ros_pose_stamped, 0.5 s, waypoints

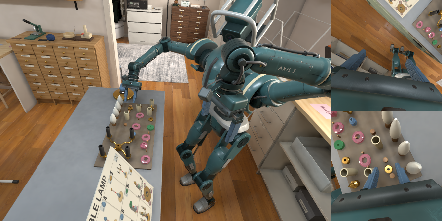R 477 -304 76, 31 42 -85, 80 -60 -1, 44. L 370 348 402, 0 0 -100, 0 -100 0, 110. Base. Camera 688 653 763, -34 -71 -62, -92 40 5
right_pose: {position: {x: 0.4773, y: -0.3041, z: 0.0762}, orientation: {x: -0.862, y: -0.430, z: -0.240, w: 0.123}}
right_gripper: {position: 0.0445}
left_pose: {position: {x: 0.3701, y: 0.3483, z: 0.4016}, orientation: {x: -1.000, y: -0.001, z: 0.000, w: 0.000}}
left_gripper: {position: 0.1100}
base: {forward: 0.0000, left: 0.0000, turn_left: 0.000}

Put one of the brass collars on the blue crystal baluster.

right_pose: {position: {x: 0.4805, y: -0.3008, z: 0.0254}, orientation: {x: -0.860, y: -0.434, z: -0.239, w: 0.123}}
left_pose: {position: {x: 0.3700, y: 0.3483, z: 0.4016}, orientation: {x: -1.000, y: -0.001, z: 0.000, w: 0.000}}
base: {forward: 0.0001, left: 0.0001, turn_left: 0.000}
